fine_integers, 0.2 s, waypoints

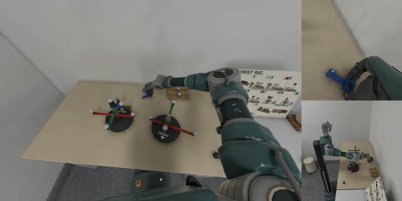R 670 -78 16, 1 0 -100, 91 42 0, 20, tips 16 29 124, 23 64 125, 7 64 126, -10 40 62, -21 40 55. Base. Head -8 52. Camera 129 -14 632, 61 -8 -79, -14 -99 0
67037,-7823,1645,16945,26389,19,2037,1553,2857,12408,2308,6418,12521,717,6370,12562,-957,4019,6159,-2076,3990,5514,0,0,0,-1394,9073

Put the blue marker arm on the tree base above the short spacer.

67020,-7794,1649,17005,26369,93,539,1737,5358,11519,2161,5288,12186,609,5028,12026,-957,4019,5859,-2076,3990,5314,-15,50,2,-1383,9071
